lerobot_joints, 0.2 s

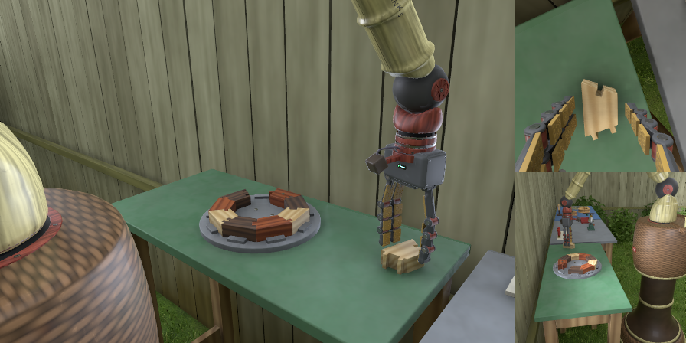R joints 20 37 31 77 0 35 -1, 624 -215 44, -1 0 -100, -33 -94 0, 68. Torso joints 310. Base. Camera -9 -478 416, 67 67 -33, 70 -72 -5
{"j1.pos": 20.0, "j2.pos": 37.2, "j3.pos": 31.5, "j4.pos": 76.7, "j5.pos": -0.1, "j6.pos": 34.7, "j7.pos": -0.7, "grip.pos": 51, "t1.pos": 310.1, "forward.pos": 0.0, "left.pos": 0.0, "turn_left.pos": 0.0}

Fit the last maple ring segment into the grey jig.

{"j1.pos": 20.0, "j2.pos": 37.9, "j3.pos": 31.9, "j4.pos": 76.5, "j5.pos": -0.1, "j6.pos": 33.6, "j7.pos": -0.6, "grip.pos": 32, "t1.pos": 310.2, "forward.pos": 0.0, "left.pos": 0.0, "turn_left.pos": 0.0}
